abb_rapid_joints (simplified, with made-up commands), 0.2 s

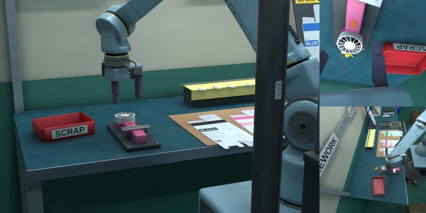R joints -34 29 8 98 -22 62 -2, 457 325 109, 1 0 -100, -49 87 0, 72. Torso joints 415. Camera -804 646 434, 91 -32 -26, -33 -94 -1
MoveAbsJ [-33.7,28.8,8.0,97.9,-21.9,62.2,-2.1], v10, fine, tool0;
g_MoveTo 72.0;
Set_torso [415.3];

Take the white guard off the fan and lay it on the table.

MoveAbsJ [-32.5,31.4,7.7,96.3,-21.7,60.9,-3.1], v150, fine, tool0;
